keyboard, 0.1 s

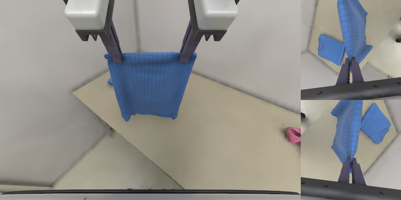R 99 167 308, 0 93 38, 1 -38 93, 8. L -96 168 308, 0 93 37, 0 37 -93, 7. Base. Head 0 50. Camera 1369, 0 77 64, 100 0 0

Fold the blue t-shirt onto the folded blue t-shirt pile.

R> x3 L> x2 B 0 0 3.5
